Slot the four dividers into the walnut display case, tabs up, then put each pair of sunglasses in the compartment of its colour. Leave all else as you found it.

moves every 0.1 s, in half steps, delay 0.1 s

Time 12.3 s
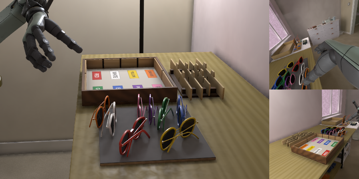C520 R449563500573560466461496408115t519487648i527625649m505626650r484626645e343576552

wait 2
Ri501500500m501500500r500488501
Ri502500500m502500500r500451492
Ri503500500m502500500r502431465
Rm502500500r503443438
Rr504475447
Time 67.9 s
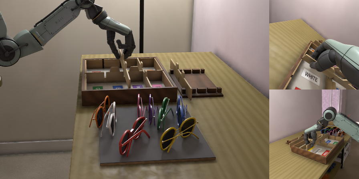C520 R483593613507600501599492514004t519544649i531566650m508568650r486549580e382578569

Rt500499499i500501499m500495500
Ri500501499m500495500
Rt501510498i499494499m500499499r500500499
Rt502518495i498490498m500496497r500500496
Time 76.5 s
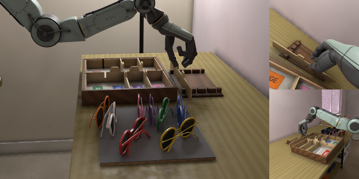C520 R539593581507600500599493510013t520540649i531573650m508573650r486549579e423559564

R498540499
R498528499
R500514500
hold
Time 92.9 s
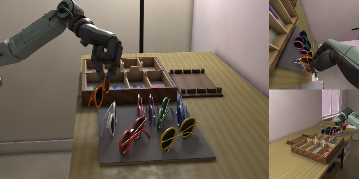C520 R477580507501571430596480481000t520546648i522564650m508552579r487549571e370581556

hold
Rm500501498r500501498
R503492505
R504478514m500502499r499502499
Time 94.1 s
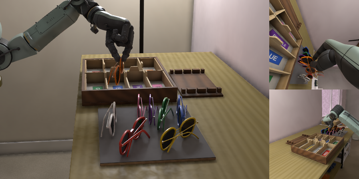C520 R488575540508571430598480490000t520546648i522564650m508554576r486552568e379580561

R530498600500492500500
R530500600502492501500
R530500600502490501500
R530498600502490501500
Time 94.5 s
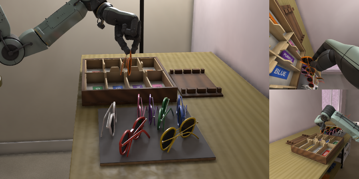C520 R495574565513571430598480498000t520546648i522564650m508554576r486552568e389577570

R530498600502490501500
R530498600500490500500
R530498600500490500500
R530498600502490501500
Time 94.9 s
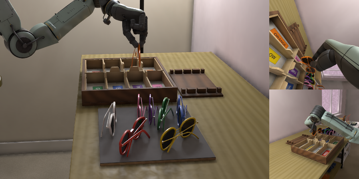C520 R501574585517570431598480504000t520546648i522564650m508554576r486552568e394573578

R531498598503492499500
R531496598503490499500
R527508591502490501500
R521530576502492501500
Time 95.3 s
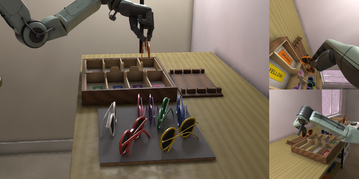C520 R509574607521571433598480510000t520546648i522564650m508554576r486552568e402567589

R515550549
R506562521
R501570503t502508498
R499570497501498498500
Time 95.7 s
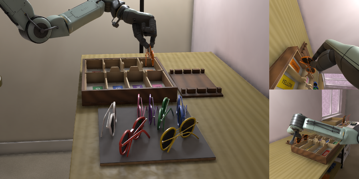C520 R511587617523571433597481512000t520546648i522564650m508554576r486552568e403564594

R499558497
R500540500
R500522500
hold
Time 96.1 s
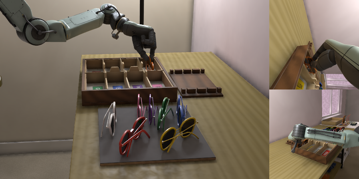C520 R511597616523571433597480513000t520546648i522564650m508554576r486552568e402565593

hold
Rt502507498i501493498
Rt500502499i500498499
Rt500499500i500500499
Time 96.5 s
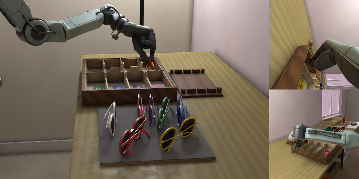C520 R511597616524571434597480513000t519546648i522564650m508554576r486552568e402566592

Ri500501500
Rt500499500
Rt500499500i500501500
Rt501497500i500502500
Rt500493500i499508500m500499503r500498503
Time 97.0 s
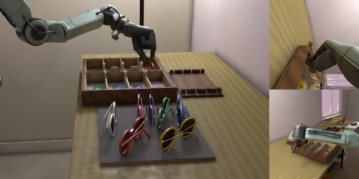C520 R511597616524571434597480513000t519544648i522566650m508554576r486552568e402566592

Ri499508500m500499504r501497507
Rm500499508r501497508
Rm500500506r500499507
Rm500502505r500500505
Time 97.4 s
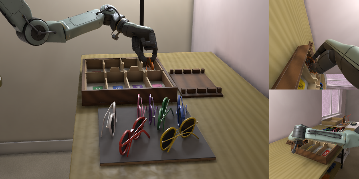C520 R511597616524571434597480513006t519538648i521574650m508553583r487549575e402566592

R500496500m500500503r500500503
R500482500m500500503
R499462496r500500501
R495446475m500500502
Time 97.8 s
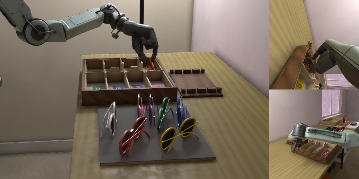C520 R511593616524571434597480513007t519537648i521574650m508554587r487549579e402566592

R489442450499502502500
R483462423499504502500m500499501
R479488403499506502500m500499501
R478500394
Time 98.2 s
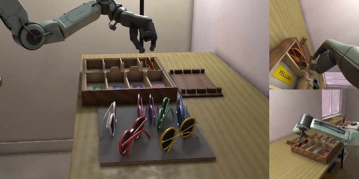C520 R508585603522571433597481512007t519537648i521574650m508553589r487549580e400568587

R478500394498504499500
R475500395498506499500
R475500395497506501500
R478500394497506501500
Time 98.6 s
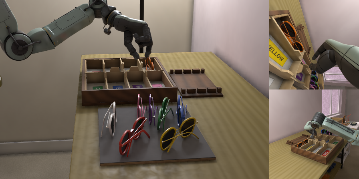C520 R502585577519571432598481508007t519537648i521574650m508552589r487549580e390576573

R478500394499506502500
R477498396499506502500
R477498396498506499500
R477500396498504499500
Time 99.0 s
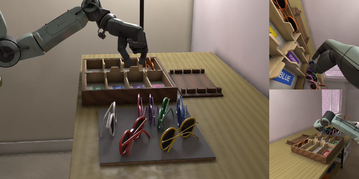C520 R497584553516571432598482504007t519537648i521574650m508552589r487549580e382579564

R475500395497504501500
R475500395497506501500
R477500396498506499500
R477498396498506499500
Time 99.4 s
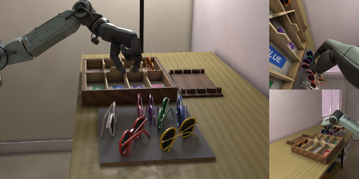C520 R492584530513571431598483501007t519537648i521574650m508552589r487549580e375580558

R477498398
R477498396497504501500
R477500396499506502500
R479508403
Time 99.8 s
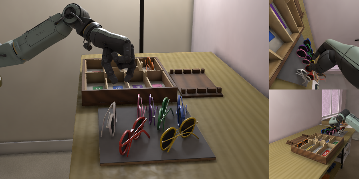C520 R487584509511571430599483498007t519537648i521574650m508552589r487549580e373581556

R481518416498504499500
R487528449
R495532482
R499520497
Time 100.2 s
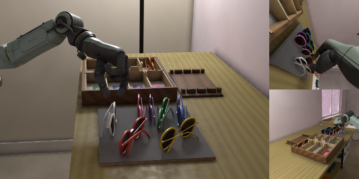C520 R484590494509571430599483496007t519537648i521574650m508552589r487549580e370581554

hold
hold
R503514497499502502500t500501500i500499500
R506526494499504502500t500504500i500496500
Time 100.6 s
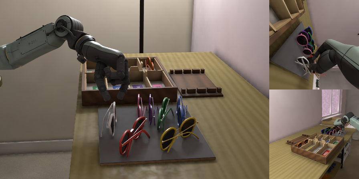C520 R483591494509570429599484496007t519537648i521574650m508552589r487549580e370581554

R506526496i500496500
R502520501t500504500i500495500
R499510502t500503500i500495500
Rt500503500i501495500
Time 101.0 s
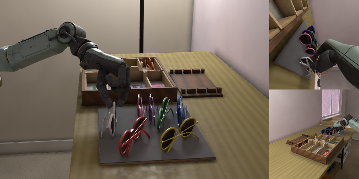C520 R484596493507570429599484494000t519542648i521569650m508552589r487549580e370581554

R500500500t500503500i501495500
Rt500504500i501495500
Rt500504500
R500498500t500501500i500497499
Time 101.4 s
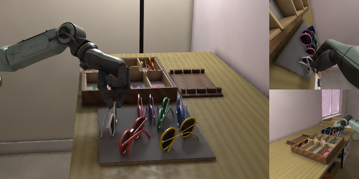C520 R484596493507570429599484494000t519545649i522565651m508552589r487549580e370581554

R500490500t501505498i501493497m500500498r500500498
R500476500t501509496i501491496m500499496r500500496
R500452500t502512496i501494497
R500434500i501496498m500500496r500500497
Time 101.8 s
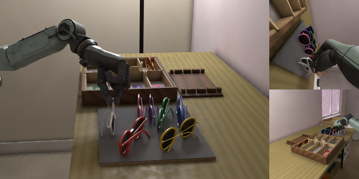C520 R484590493507570429599484494000t519543649i523560649m508552586r487549576e372581554

R500432500t502511497i501496498m500500496r500500497
R500444500m500500496r500500497
R500468500m500500496r500501497
Ri500496498m500500496r500501497
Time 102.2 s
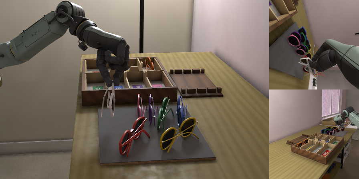C520 R484579493507570429599484495000t519543649i523560650m508552582r487549573e376580553

hold
Rm500501497r500501497
R500496500
R499486510
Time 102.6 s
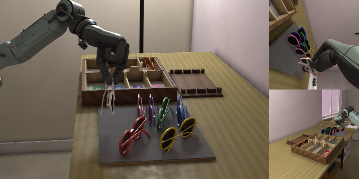C520 R484579493507570429599484494000t519543649i523560649m508553577r486550569e376580552

R498476525i501497498m500501499r500501498
R497478556
R493488586500498500500
R492494603500496500500
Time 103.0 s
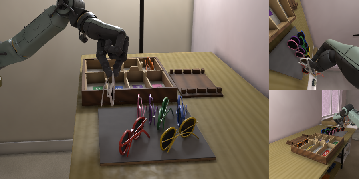C520 R484575502508570429599484495000t519543649i523560650m508554576r486551567e377580553

R492498607
R492500607500498500500
R492500607500496500500
R492498609
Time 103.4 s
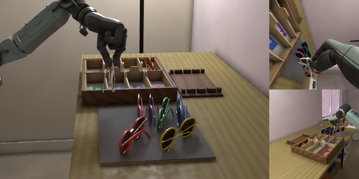C520 R482574526510570429599483497000t520543649i523560650m508554576r486552567e373581558

R492498609502496501500t502512496
R492500609
R492500607500496500500
R494500609
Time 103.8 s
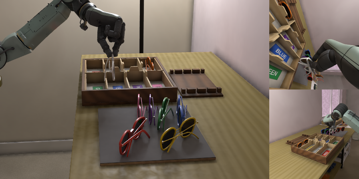C520 R480573550512570429599483500000t520543649i523560650m508554576r486552567e374581562

R492500609501498503500
R492498609502496501500
R494498608502496501500
R492500607
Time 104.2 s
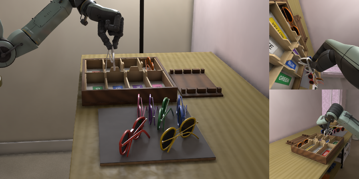C520 R478573577514570430598483503000t520543649i523560650m508554576r486552567e379579571

R492500609500496500500
R492500609
R493502605502496501500
R495516593
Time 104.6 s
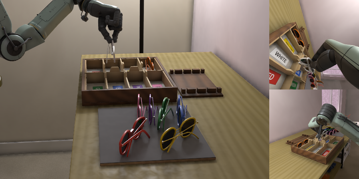C520 R477573598516569430598482505000t520543649i523560650m508554576r486552567e383577579

R494534576502498501500
R496552543
R499566515
R500570500
